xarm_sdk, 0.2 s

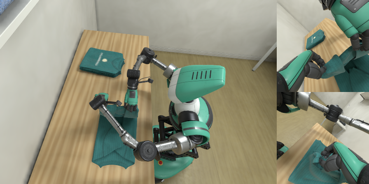R 411 34 233, -1 0 -100, 1 100 0, 2, tips 16 42 122, 22 59 126, 3 58 125, -13 52 122, -28 53 109. L 581 34 236, 0 -1 -100, 0 100 -1, 0, tips 17 -45 121, 19 -60 126, 5 -58 126, -13 -53 122, -28 -54 109. Base. Camera 473 609 1134, -8 -61 -79, -99 -1 11
right.set_servo_cartesian([410.5, 34.1, 233.3, -179.8, -0.5, 179.5])
right.set_gripper_position(15)
right.move_thumb(16.2, 41.8, 122.2)
right.move_index(21.7, 58.9, 126.0)
right.move_middle(3.4, 58.2, 125.3)
right.move_ring(-12.6, 52.2, 121.6)
right.move_little(-27.7, 53.3, 109.2)
left.set_servo_cartesian([580.8, 33.7, 235.6, -179.6, 0.0, -179.9])
left.set_gripper_position(0)
left.move_thumb(16.6, -45.1, 121.3)
left.move_index(19.3, -60.3, 125.8)
left.move_middle(4.7, -58.4, 125.6)
left.move_ring(-12.9, -52.9, 122.3)
left.move_little(-27.6, -54.1, 109.3)
base.move(0.0, 0.0, 0.0)

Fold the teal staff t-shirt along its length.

right.set_servo_cartesian([410.4, 32.7, 233.5, -180.0, -0.5, 179.5])
right.set_gripper_position(0)
right.move_thumb(18.2, 63.6, 112.1)
right.move_index(20.4, 42.4, 119.5)
right.move_middle(4.3, 50.1, 121.7)
right.move_ring(-12.4, 51.8, 122.0)
right.move_little(-27.6, 53.3, 109.3)
left.set_servo_cartesian([580.7, 32.5, 235.8, -179.7, 0.0, -179.9])
left.move_thumb(18.1, -62.4, 112.9)
left.move_index(19.7, -42.9, 119.2)
left.move_middle(4.7, -50.2, 121.8)
left.move_ring(-12.7, -52.8, 121.9)
left.move_little(-27.5, -54.1, 109.3)
base.move(0.0, 28.5, 0.1)
